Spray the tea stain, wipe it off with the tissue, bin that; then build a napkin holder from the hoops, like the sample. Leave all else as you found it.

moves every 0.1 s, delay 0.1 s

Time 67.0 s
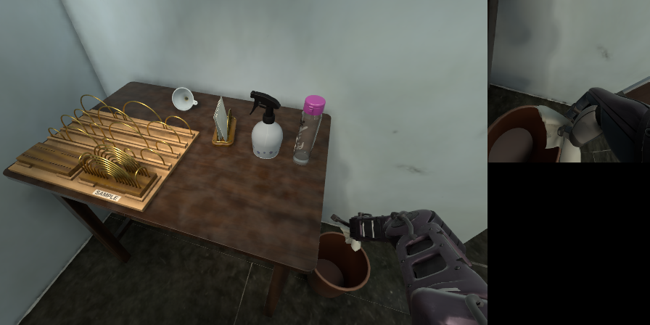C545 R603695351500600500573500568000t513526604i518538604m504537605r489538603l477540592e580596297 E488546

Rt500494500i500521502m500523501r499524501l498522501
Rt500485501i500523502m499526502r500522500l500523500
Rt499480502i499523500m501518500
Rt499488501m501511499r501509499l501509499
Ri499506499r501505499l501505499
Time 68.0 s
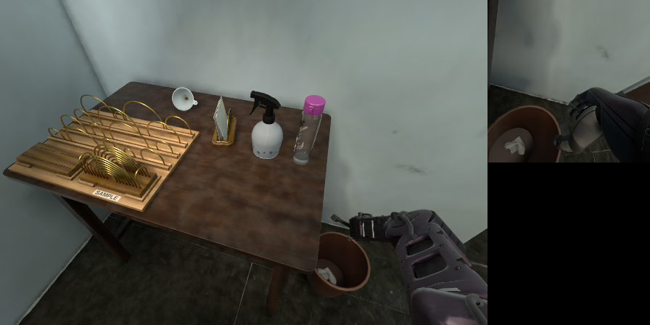C545 R603695351500600500573500568040t512513604i517566605m503566605r490566602l477568591e580596297 E488546

hold
hold
hold
R502486499500498500500t500488500i500512500m500512500r500512500l500511499
R505470497500496500500t500480500i500520500m500520500r500518500l500518496
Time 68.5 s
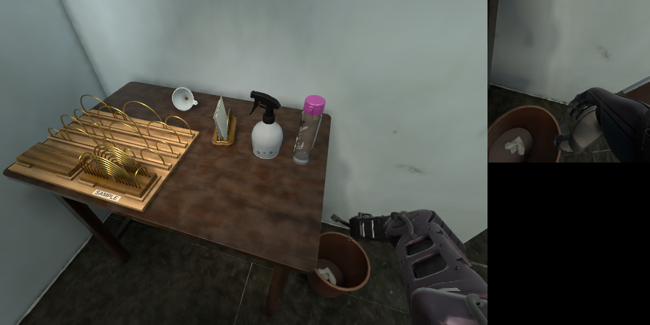C545 R603695351500600500573500568040t512513604i517566605m503566605r490566602l477568591e580596297 E488546

R509454495500495500500
R509446494500494500500r500511500
R509442493500493500500r500505500
R509441493500492500500
R509441495500492500500
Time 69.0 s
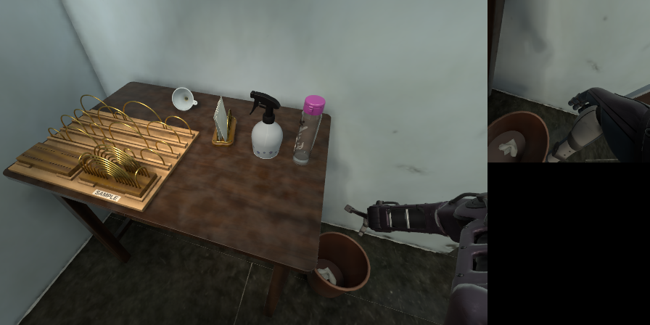C545 R606673349500600500567500574080t512493604i517586605m503585605r490586602l477585588e599575291 E488546

R506441496499492500500
R501440499499491500500
R495441501500490500500
R488442504500489500500
R483445507500488500500
